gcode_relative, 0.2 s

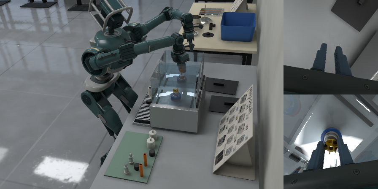R 504 27 247, 8 15 -98, 90 -43 1, 27. L 432 328 243, 13 4 -99, 49 -87 3, 18. Base. Camera 1195 -1468 1158, -46 70 -55, 85 51 -7

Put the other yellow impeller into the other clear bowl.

T1 G91 G1 X-0.2 Y0.0 Z-4.2 A0.0 B0.0 C0.0 S0.7
